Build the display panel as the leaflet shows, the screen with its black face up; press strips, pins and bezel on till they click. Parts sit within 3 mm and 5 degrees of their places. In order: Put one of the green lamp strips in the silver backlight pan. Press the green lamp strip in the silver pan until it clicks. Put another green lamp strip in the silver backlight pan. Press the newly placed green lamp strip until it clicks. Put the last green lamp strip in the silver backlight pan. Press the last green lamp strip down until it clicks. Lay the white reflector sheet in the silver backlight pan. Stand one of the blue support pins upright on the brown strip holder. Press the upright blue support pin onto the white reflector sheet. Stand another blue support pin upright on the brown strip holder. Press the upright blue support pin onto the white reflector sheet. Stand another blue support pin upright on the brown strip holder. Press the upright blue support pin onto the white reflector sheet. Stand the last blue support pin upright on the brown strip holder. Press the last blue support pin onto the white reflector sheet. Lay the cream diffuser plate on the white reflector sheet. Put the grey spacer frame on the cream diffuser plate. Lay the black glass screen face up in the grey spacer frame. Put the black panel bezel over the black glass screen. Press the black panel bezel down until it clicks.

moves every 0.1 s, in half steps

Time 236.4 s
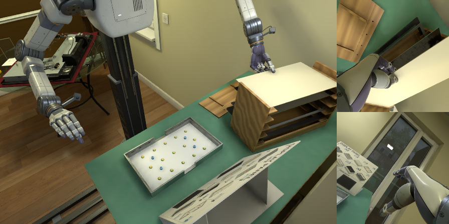C543 R418636367556557440539418459096t515488623i521606624m504606625r487607622l472604602e337606470 L610634456535521409507402480000t515459625i524446626m506446625r490460566l479461559e572554558

Lt506460476i495519490m498519488r500500497
Lt507458473i495521489m498521487l501500497
L500500503r500500497
L496500511496500498500t506460474r500500497l501499498
L492502522489500496500i494521489l500500498
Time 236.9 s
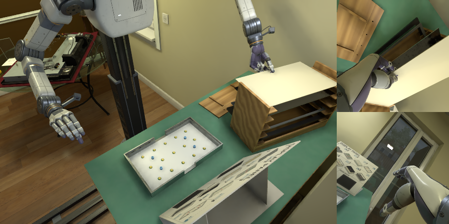C543 R418636367556557440539418458096t515488623i521606624m504606625r487607622l472604602e337606470 L610634457535519408506402482000t515456624i524446625m506446625r491460561l479460555e572554559

L485502535482500494500r500500497l500500498
L481500546478500492500
L481498546481500492500r500499497l500499498
L486498540485500494500
L488498530488500494500
